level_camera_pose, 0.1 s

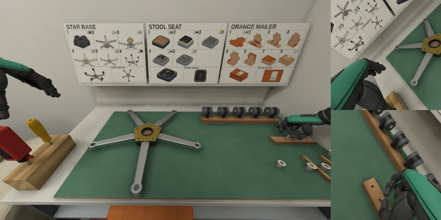R 573 385 369, 2 100 -5, -49 6 87, 1, tips 18 34 107, 20 54 108, 7 45 63, -10 43 56, -22 41 51. L -363 146 265, 1 100 0, -20 0 -98, 96, tips 15 12 123, 21 -106 124, 4 -106 125, -13 -107 122, -28 -104 102. Base. Head 0 20. Camera 432, 0 54 84, 100 0 0
R643596342502600495451506587001t500500500i500500500m500500500r500500500l500500500 L409537316501600500480500402096t500500500i500500500m500500500r500500500l500500500 B500500500 E500500

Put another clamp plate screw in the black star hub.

R642593342502600495450506586000t500503498i500494497
